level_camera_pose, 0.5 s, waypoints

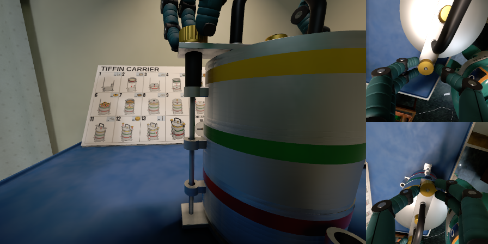R 181 -66 158, -1 100 1, 36 1 -93, 25, tips 0 -21 145, 12 21 146, -12 21 146. L 11 -66 141, 0 100 1, 36 1 -93, 26, tips 0 22 145, 12 -21 146, -12 -21 146. Base. Head 16 11. Camera 153, 0 18 98, 100 0 0
R545484289499600501536501407025t500500500i500500500m500500500 L503484285500600501536501407026t500500500i500500500m500500500 B500500500 E500500

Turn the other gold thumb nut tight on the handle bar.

R545483289499600501585501448003t500519494i500486496m500485496 L503484285500600501585501448004t500483494i500512497m500514496 E495500
